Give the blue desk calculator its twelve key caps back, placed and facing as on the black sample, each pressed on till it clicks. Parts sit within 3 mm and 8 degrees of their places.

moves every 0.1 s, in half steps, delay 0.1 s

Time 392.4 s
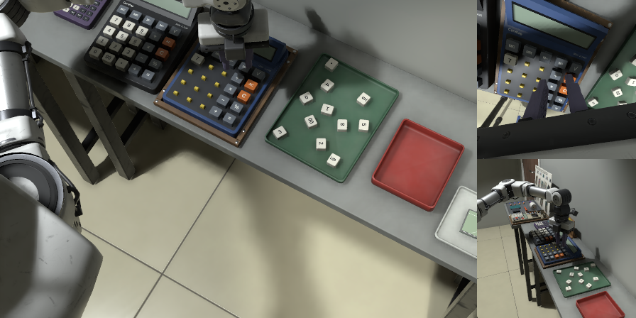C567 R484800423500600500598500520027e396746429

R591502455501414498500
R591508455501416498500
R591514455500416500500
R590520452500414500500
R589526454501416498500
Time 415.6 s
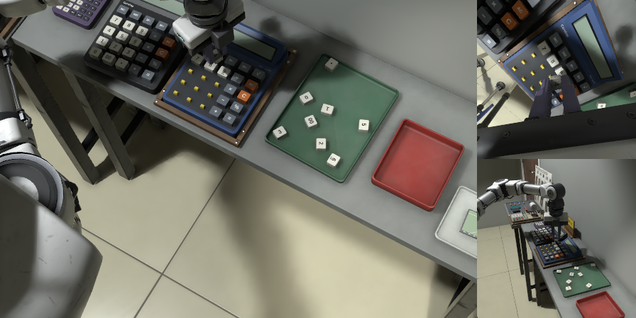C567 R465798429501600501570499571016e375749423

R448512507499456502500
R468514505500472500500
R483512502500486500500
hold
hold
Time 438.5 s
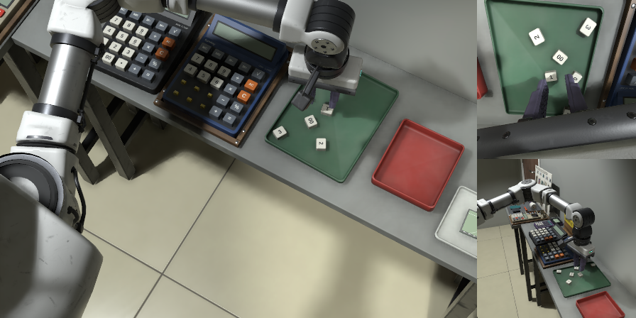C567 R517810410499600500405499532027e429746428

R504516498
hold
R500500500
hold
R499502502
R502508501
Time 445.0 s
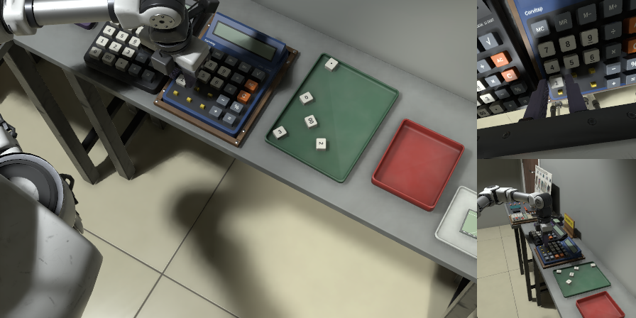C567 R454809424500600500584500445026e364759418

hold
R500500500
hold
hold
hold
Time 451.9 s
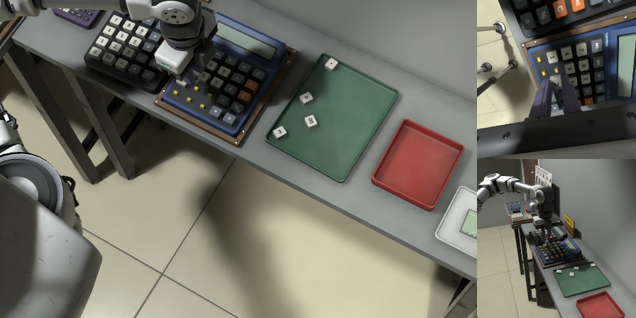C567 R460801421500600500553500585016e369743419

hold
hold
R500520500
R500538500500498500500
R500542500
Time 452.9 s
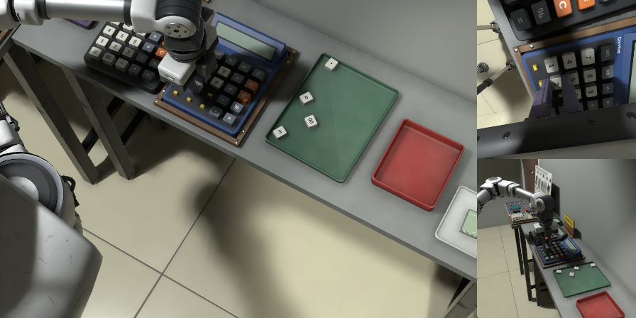C567 R460810420500600500552500585016e369747420

hold
R500500500500500500510
R500500500500500500507
hold
hold
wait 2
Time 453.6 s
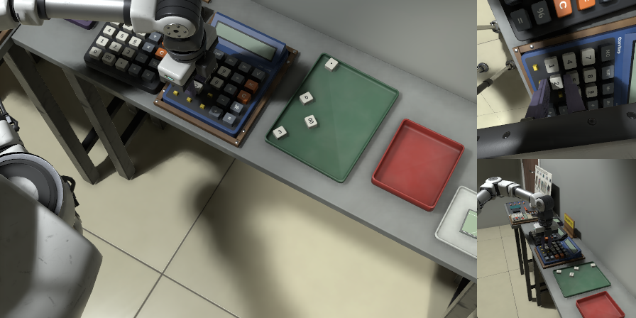C567 R460810420500600500552500585023e369747420

R500498500
R500492500
R500492500500500500477
R500496500
hold
hold
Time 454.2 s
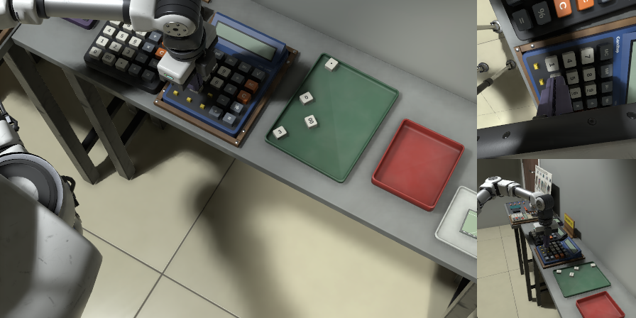C567 R460809420500600500552500585000e369747420

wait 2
R500506500
R500514500
R500516500e503516503
R500516500
R500518500
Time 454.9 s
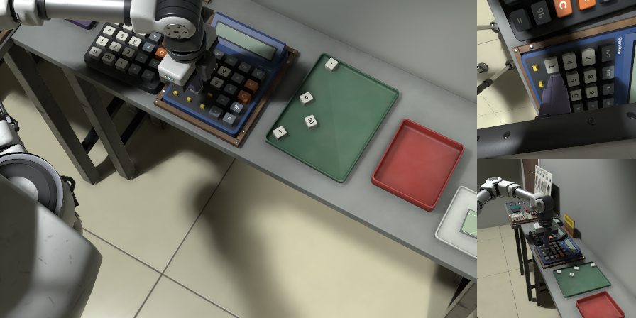C567 R460810421500600500552500585000e369749420

R500522500
hold
hold
R501496498
R507472495499502502527
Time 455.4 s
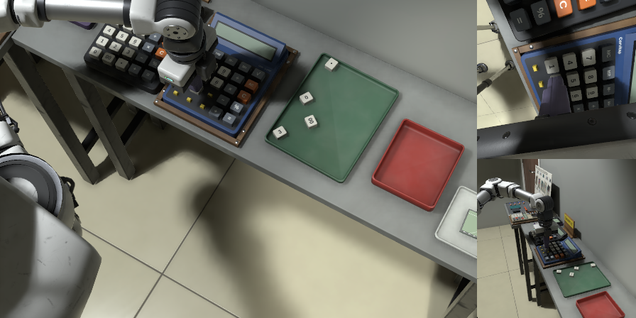C567 R460810420500600500552500585000e369749420

R532452482500512500500
R560448467500524500500
R587466452500534500500
R603484442500538500500
R607506437500540500500
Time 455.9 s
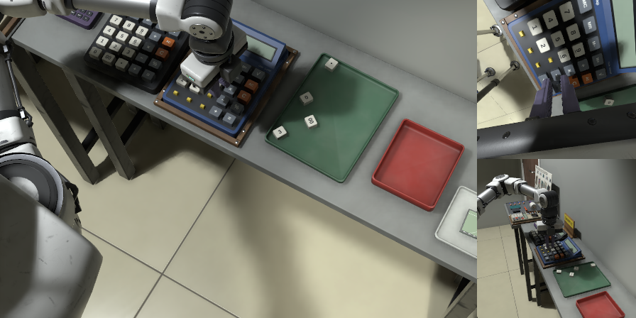C567 R477801411500600500570500571027e388743427

R605524441500540500500
R585540453498532499500
R559548465498522499500
R532544482501512498500
R513532493501506498500
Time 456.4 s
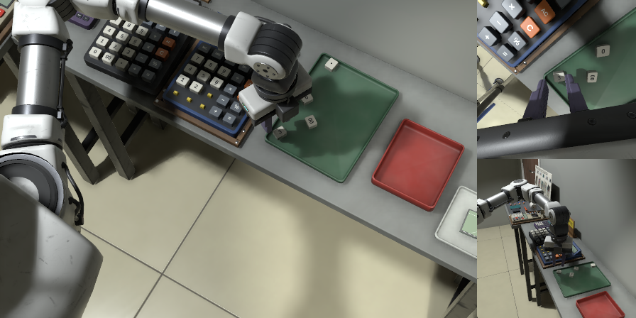C567 R496810400499600500586500552027e411748430

R504518498
R500506500
hold
hold
R497508500
R496516502
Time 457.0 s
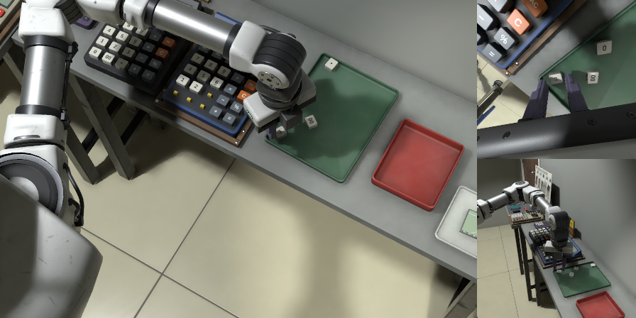C567 R497813399500600500586500551027e412749431

R499516502
R500512500
hold
hold
hold
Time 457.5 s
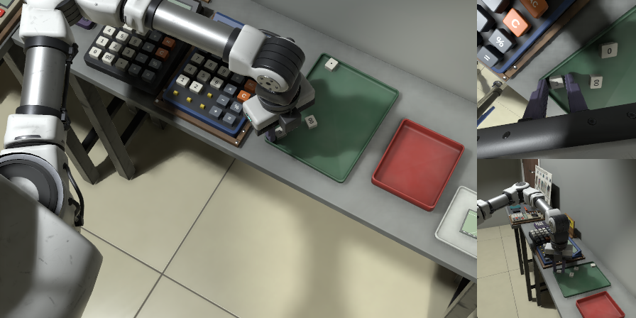C567 R496816400500600500586500551027e411750431

hold
R500502500
hold
hold
hold
R500502500500500500473
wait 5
R500494500
R500482500
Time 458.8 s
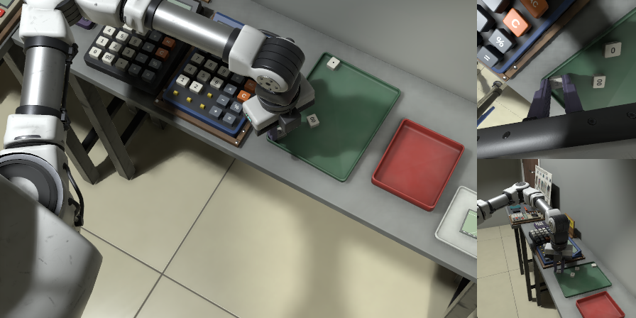C567 R496816399500600500586500551019e411750431

R493462505500506500500
R484444510500518500500
R466436519500534500500
R449438528497552500500
R437450537497564500500
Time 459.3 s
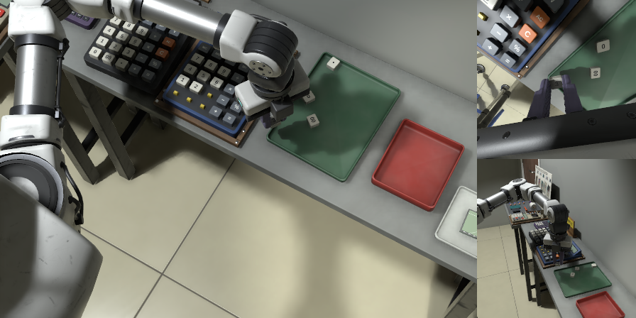C567 R491803402500600501594499535019e402745430

R432466540500568500500
R430482539500570500500e426524489
R430494539500570500500
R437504537500564500500
R448510530502554501500
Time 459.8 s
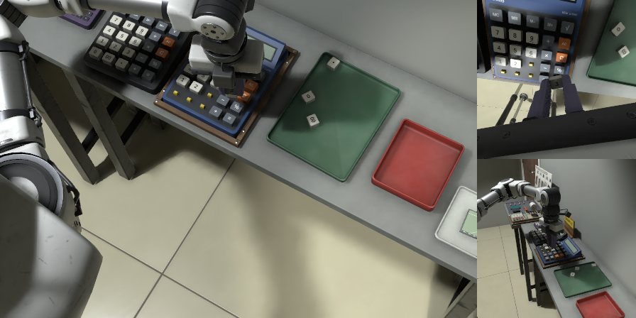C567 R473797413501600500596499473019e382751426

R462514521500540503500
R476516514499524502500
R489514507500512500500
R496508502
hold
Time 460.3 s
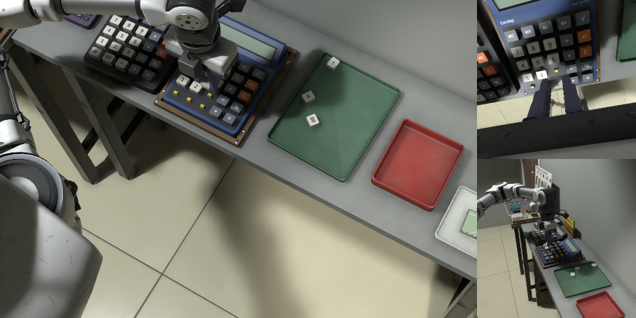C567 R466800417500600500586500449019e376754424

hold
R500520500
R500538500
R500542500
R500534500
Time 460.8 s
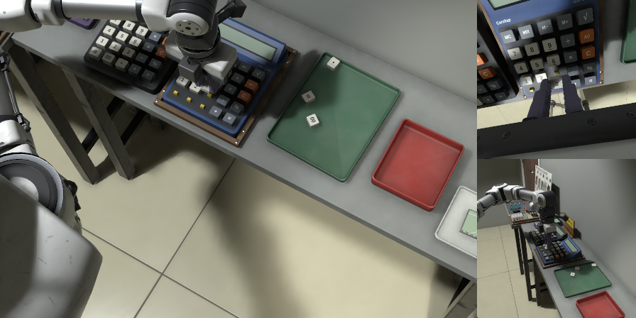C567 R466806417500600500586500449019e376757424

R500522500
R500512500
R500506500
hold
hold
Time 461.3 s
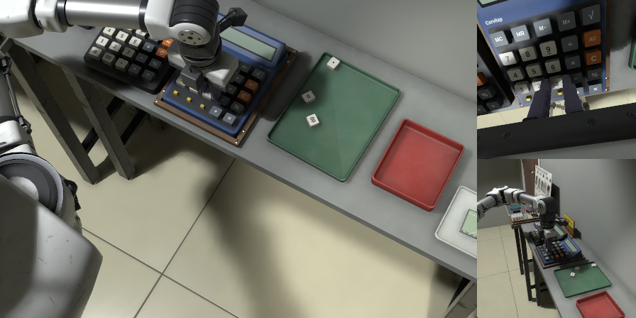C567 R466810417500600500586500449019e376759424

hold
R500500500500500500510
R500500500500500500507
hold
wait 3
R500498500
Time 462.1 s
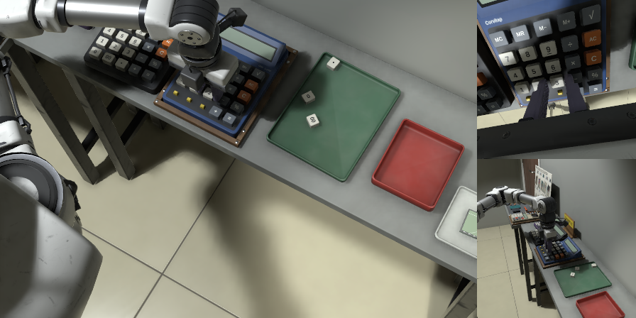C567 R466810417500600500586500449026e376759424

R503492500
R503492500500498500474
hold
hold
hold
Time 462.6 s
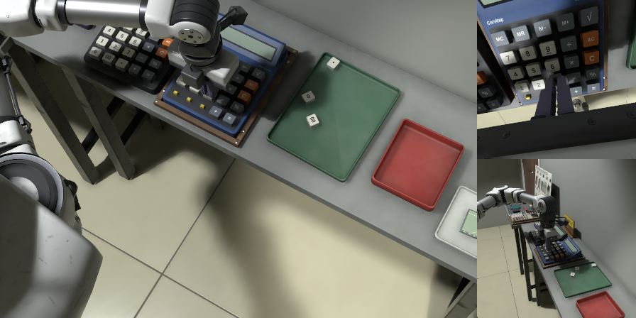C567 R466809417500600500586500450000e376758425

hold
hold
R500506500
R500512500
R500516500
R500516500
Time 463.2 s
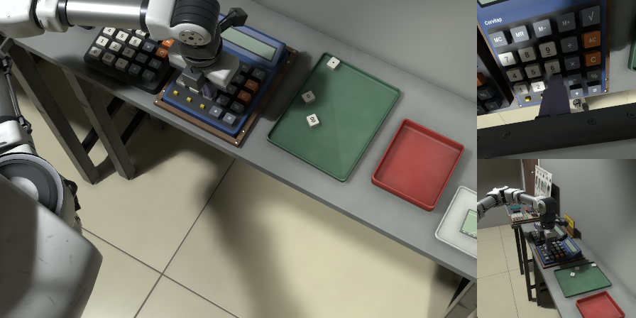C567 R466810417500600500586500450000e376759425

R500518500
R500522500
hold
hold
R500496500
R508470499499496502527
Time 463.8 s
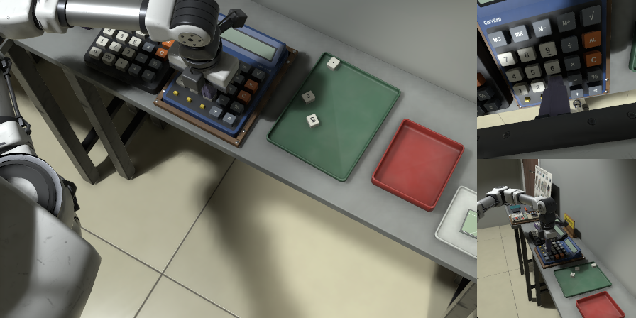C567 R466811417500600500586500450000e376759425

R538452500500474500500
R571450498502450501500
R599466498502432501500
R616484496500422500500
R622506496500416500500
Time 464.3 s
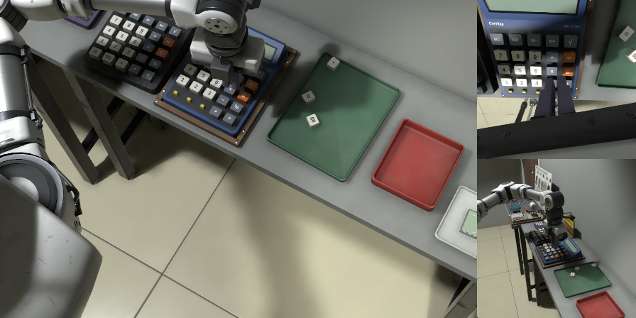C567 R483801417500600500599501487020e397750430

R619524496500416500500
R598542497501432498500
R571550498501452498500
R538546500501472498500
R516534500501488498500
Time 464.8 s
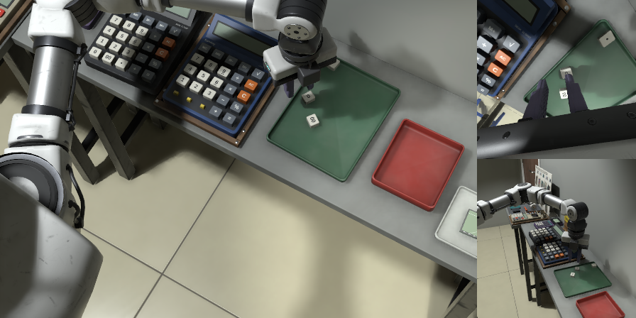C567 R508809415499600500589501545027e419752430

R503518500
R500506500
R500502500500500500500
hold
hold
R503504503
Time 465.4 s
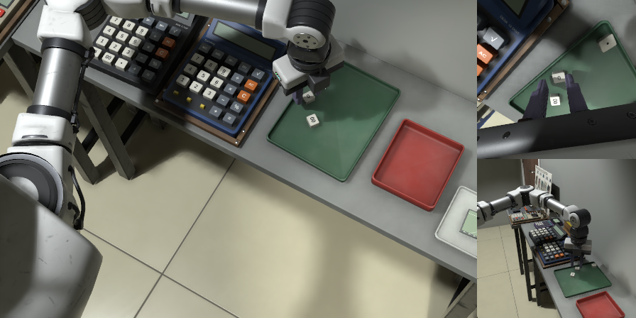C567 R509813415500600500588500547027e420753430

R507506503500498500500
R507510503
R503510503
R500510500
R498510499
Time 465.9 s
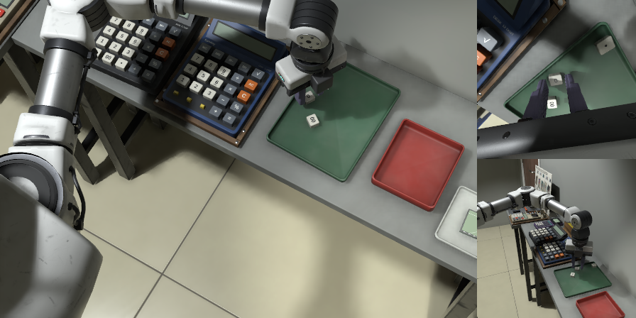C567 R510815416500600500588500548027e421754430

hold
R500502500
hold
hold
R500500500500500500473
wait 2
